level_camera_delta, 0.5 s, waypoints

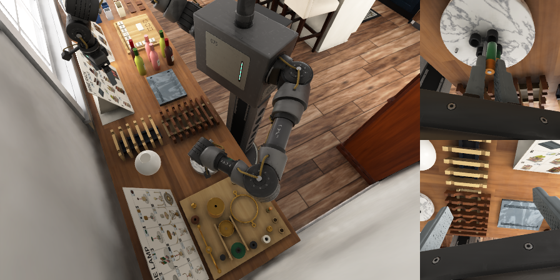R -426 660 676, 0 100 0, -72 0 69, 110. L -21 968 450, 1 93 37, -100 0 5, 13. Base. Camera 1079, 0 87 49, 100 0 0

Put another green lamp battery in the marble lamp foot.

R501500499 L500504508500500500487
